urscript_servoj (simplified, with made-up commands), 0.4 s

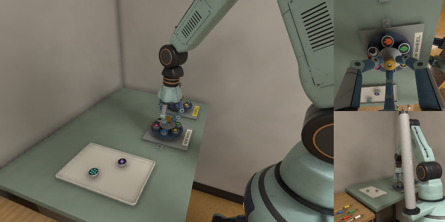R joints 12 20 114 3 37 -169, 414 -90 83, 0 0 -100, -91 42 0, 33, tips 0 -24 147, 21 12 147, -21 12 147. Torso joints 269. Base. Camera 171 424 456, 38 -77 -51, -88 -47 7
servoj([0.2062, 0.3505, 1.9981, 0.0456, 0.6523, -2.9459])
rq_move(197)
set_thumb([0.000, -0.024, 0.147])
set_index([0.021, 0.012, 0.147])
set_middle([-0.021, 0.012, 0.147])
set_torso([0.269])
set_base([0.000, 0.000, 0.0000])

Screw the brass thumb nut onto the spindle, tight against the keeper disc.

servoj([0.2087, 0.3505, 1.9983, 0.0464, 0.6520, -2.8857])
rq_move(215)
set_thumb([0.000, -0.019, 0.147])
set_index([0.016, 0.010, 0.147])
set_middle([-0.016, 0.009, 0.147])
